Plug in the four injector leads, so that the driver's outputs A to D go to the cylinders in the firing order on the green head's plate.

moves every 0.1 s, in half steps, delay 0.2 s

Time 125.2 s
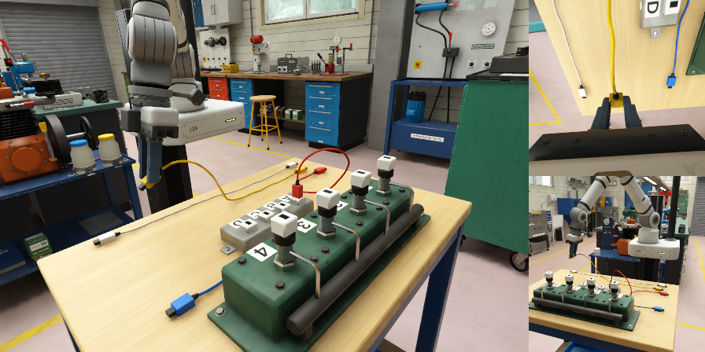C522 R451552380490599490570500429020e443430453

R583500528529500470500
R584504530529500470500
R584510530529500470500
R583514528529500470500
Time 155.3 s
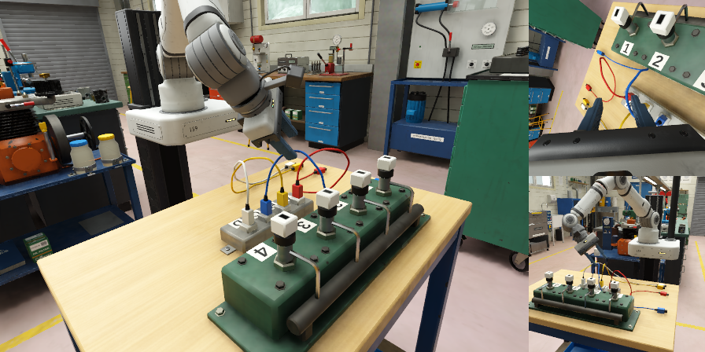C522 R516544398550573547483562423046e459447442

R547486534524532520500
R547488534524532520500
R549490534521532519500
R547492534521532519500
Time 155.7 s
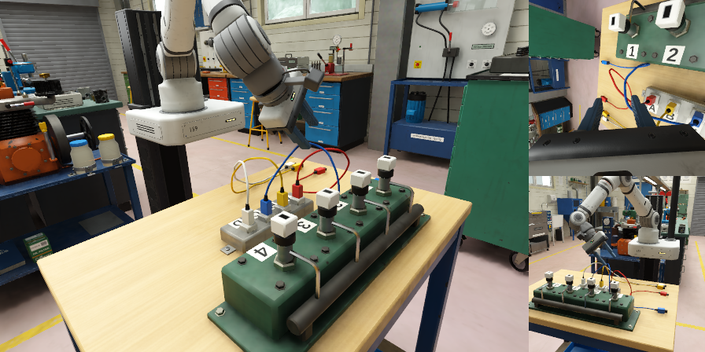C522 R525541405550572548458569441046e464444446

R548496536523532518500
R547498534524532520500
R546502532524530520500
R547504534523530518500
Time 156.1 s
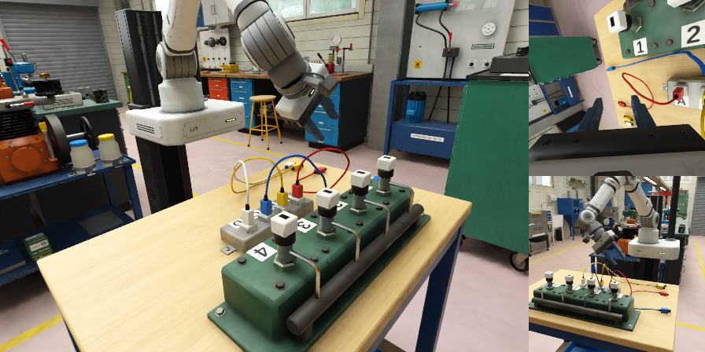C522 R535540412551572547437569464046e469442450

R547506534523532518500
R546508532524532520500
R544510531524532520500
R543514530524530520500
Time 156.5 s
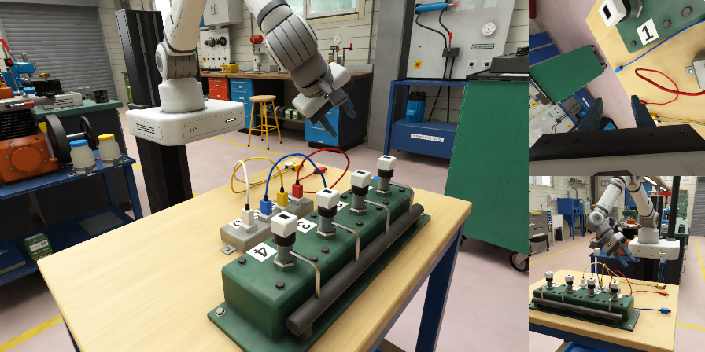C522 R545541419551571548422562491046e474443453

R541518530521530519500
R540520529521532519500
R538522529524532520500
R538526527524532520500
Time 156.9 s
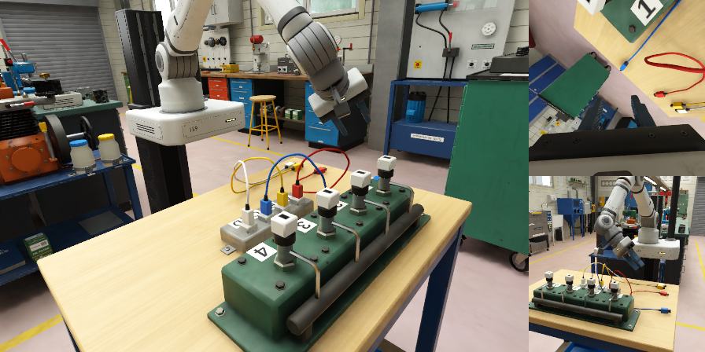C522 R554544425551571548415549518046e479445455

R537530526524530520500
R534534525522530521500
R532536524522530521500
R529540522522532521500
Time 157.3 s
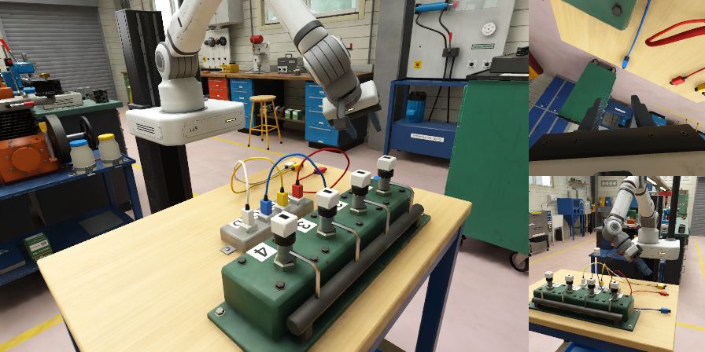C522 R562550431551571549416530544046e485449456

R528552521521532519500
R531568522521530519500
R530582520518524516500
R525590518510514509500
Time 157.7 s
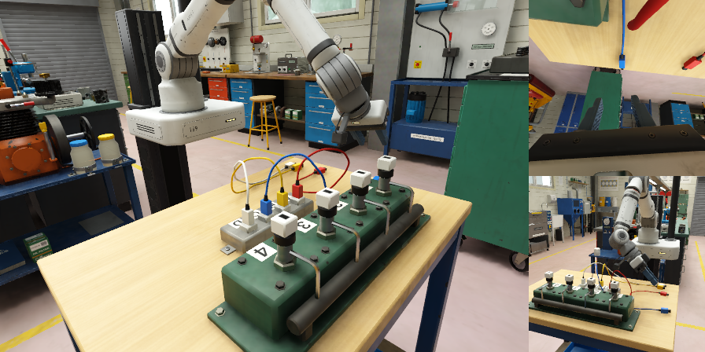C522 R568560436551571548425509566046e491456456

R515584511503506503500
R508564508
R503538503500500500500
R501516502
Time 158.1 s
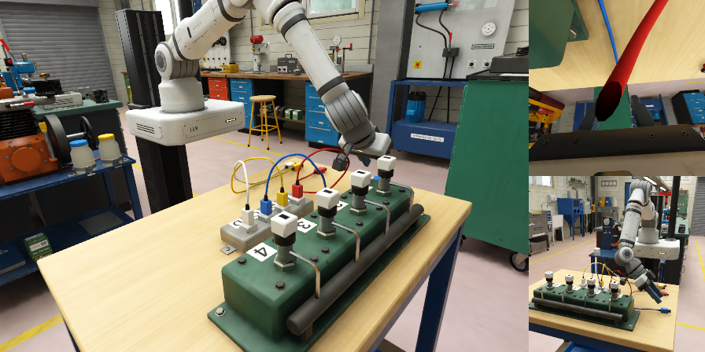C522 R572577439551571549431500572046e497468454

hold
hold
R502500510503498497480
R504504520506494493500
